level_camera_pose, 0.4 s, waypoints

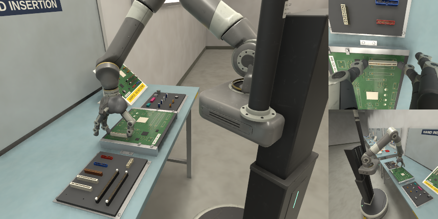R -231 498 804, -1 100 0, -95 -1 31, 79, tips 0 -53 176, 30 94 176, 0 49 178, -30 94 176. Base. Camera 575, -3 45 89, 100 6 0
R442625451499600500405499531079t500500500i500500500m500500500r500500500 B500500500

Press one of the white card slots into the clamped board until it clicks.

R442626451498600500405498531064t500513498m500480497
